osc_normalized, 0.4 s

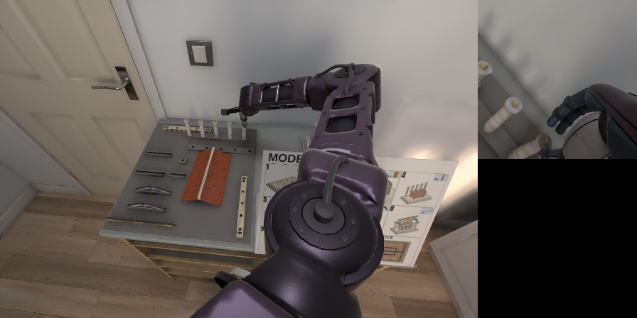R 413 -581 106, 1 -8 -100, 62 -78 7, 25, tips 13 21 105, 20 58 105, 5 58 106, -8 34 56, -18 32 50. Base. Head -56 50. Camera 93 -68 615, 36 -53 -77, -83 -56 0

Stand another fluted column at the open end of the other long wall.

[0.000, 0.003, -0.110, 0.000, 0.000, 0.000, 0.76, 0.000, 0.050, 0.000, 0.000, -0.052, 0.001, 0.000, -0.055, 0.001, 0.000, 0.000, 0.000, 0.000, 0.000, 0.000, 0.000, 0.000, 0.000, 0.000, 0.000]
